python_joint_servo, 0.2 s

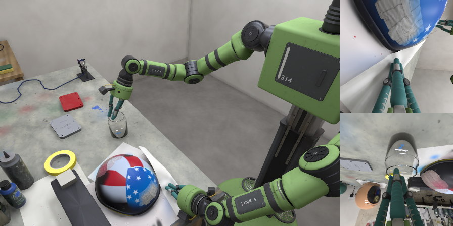R joints 23 41 10 79 -136 82 -59, 551 -497 114, 50 3 -87, -61 72 -33, 15. L joints 72 1 -137 46 35 38 148, 530 -122 18, 6 -88 -47, 16 -46 88, 3. Torso joints 791. Camera 801 228 708, -48 -62 -62, -80 60 1
right.servo_j([0.404, 0.720, 0.176, 1.382, -2.378, 1.437, -1.021])
right.gripper.move(0.015)
left.servo_j([1.261, 0.016, -2.389, 0.803, 0.609, 0.660, 2.587])
left.gripper.move(0.003)
torso.move(0.791)

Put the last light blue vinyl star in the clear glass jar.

right.servo_j([0.403, 0.717, 0.172, 1.374, -2.377, 1.440, -1.022])
left.servo_j([1.258, 0.011, -2.391, 0.794, 0.608, 0.663, 2.592])
left.gripper.move(0.007)
